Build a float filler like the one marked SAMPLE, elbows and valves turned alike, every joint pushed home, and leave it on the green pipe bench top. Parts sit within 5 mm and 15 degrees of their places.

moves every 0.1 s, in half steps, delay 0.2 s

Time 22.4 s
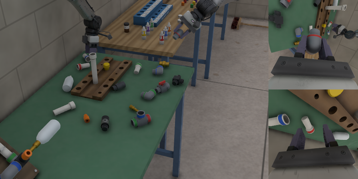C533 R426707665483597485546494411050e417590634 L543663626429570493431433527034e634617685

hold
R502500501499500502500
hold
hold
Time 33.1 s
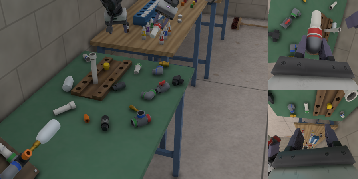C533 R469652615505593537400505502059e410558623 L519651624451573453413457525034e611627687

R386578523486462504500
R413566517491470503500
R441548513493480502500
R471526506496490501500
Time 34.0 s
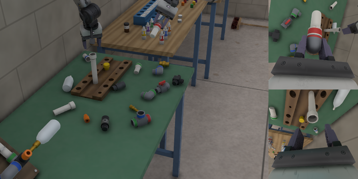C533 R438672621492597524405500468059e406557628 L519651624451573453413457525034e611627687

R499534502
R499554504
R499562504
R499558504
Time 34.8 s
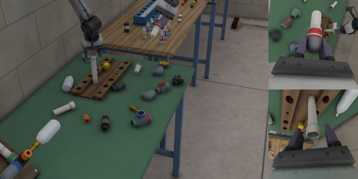C533 R438688622492597525405500468059e410568626 L519651624451574453413457525034e611627687

R498500499500500500460
R500500500500500500464
hold
hold
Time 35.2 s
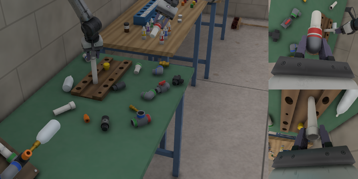C533 R438688622492597525405500468034e411569625 L519651624451573453413457525034e611627687

hold
R500490500 L501498496502500501500
R500478500 L503498490503500503500
R501460498 L505496483505500506500
R503448499496500499500 L509496478508500509500
R516450501485498495500 L511492470509500511500
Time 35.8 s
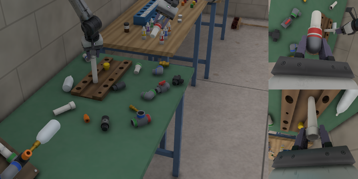C533 R438686622492597525405500468034e410568626 L519650623450574454413456524034e611626687

R532462504472496489500 L513492464510500514500
R546480506463494484500 L513494466510500514500
R551492505459492483500 L512494468509500511500
R553498506459492485500 L511494472509500511500
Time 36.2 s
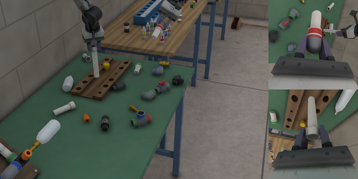C533 R441677622495599514406500466034e407560628 L521649617445572459417449521034e613624683

R555498507457492484500 L511492472509500511500
R556498507453492481500e498532518 L511492470509500511500
R557496505452492481500e497538524 L511492470509500511500
R561496507450492480500 L512492468511500512500
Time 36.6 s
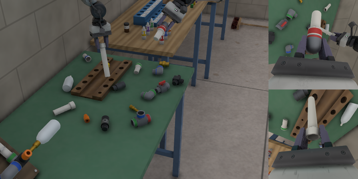C533 R452676624506599485408499461034e406561630 L523648611439570464422440517034e615622680

R572494506440490477500 L513492464512500514500
R579492510433488475500 L515490459512500514500
R588488515427486473500 L517490459512500514500
R594484515421486471500 L515490459512500514500
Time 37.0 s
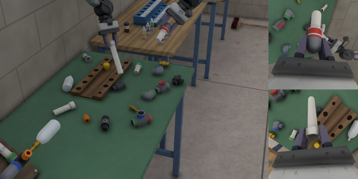C533 R464675625521585452410498456034e406571635 L526647604433567469427433513034e616619675

R597484518419486470500 L513492464512500514500e499484477
R595482524420486469500 L511492472509500511500e500486481
R593480523422486469500e570606543 L508494480506500508500
R590480522425486472500e578596533 L504496487505500506500
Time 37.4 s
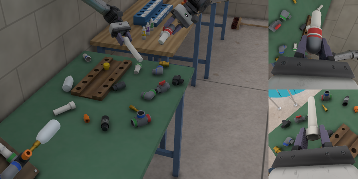C533 R483672628540543419413490451034e412592646 L529645596426562475435424506034e615616670

R579478508440490479500e568572517 L502498492
R563478494459492485500
R539480483478496491500
R523484480
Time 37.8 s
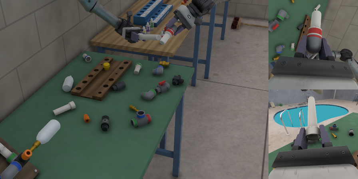C533 R501669632551490415415482451034e427612653 L530644593423560477438422503034e615614669

R510490488 L500500500
hold
hold
hold
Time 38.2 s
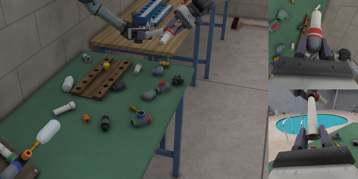C533 R507665629552480417415481451034e430614652 L530644593423560477438422504034e615614669

R502500492497498501500
R505498485496496501500
R508494480
R510490482
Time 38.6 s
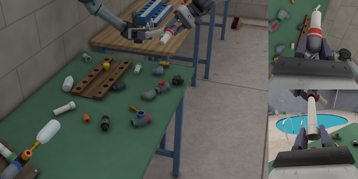C533 R507665628553479418416480451034e430614651 L530644593423560477438422504034e615614669

R512488483
R512488483
R511490485 L497502503
R511492487 L493506508
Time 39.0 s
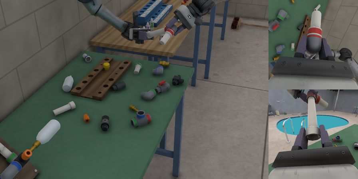C533 R509663625554479418416479450034e430613649 L530644593423560477438422504034e615614669

R508492488 L490508512
R511490485 L486510517
R515488479 L483514522
R518486476 L480518525
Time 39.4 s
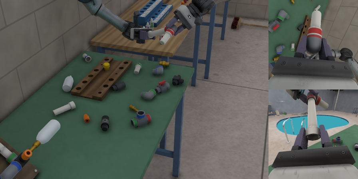C533 R510662623554479418416479450034e430613648 L530644593423560476438422504034e615615669

R519484474
hold
hold
L478518523
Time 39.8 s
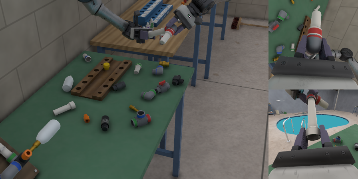C533 R511662624554480418416479450034e430613648 L530644594423559475438422504034e616615670

L479518521
R512490481 L483514514
R508494488 L489510507
R504498495 L494504500
R499500502 L499500496
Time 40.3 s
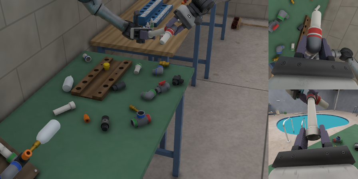C533 R510662623554480418416479450034e430613648 L530644594423559476438422504034e615615670

R497502503 L502498494
hold
hold
hold
